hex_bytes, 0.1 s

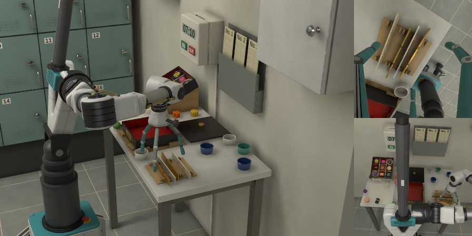R -65 972 1702, 0 100 0, -94 0 -34, 175, tips 0 -94 199, 81 47 199, -81 47 199. Base. Camera 1047, 0 43 90, 100 0 0

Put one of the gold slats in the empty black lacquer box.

8008008008008008003EA80086D8147A87D280F8587D280F800800800
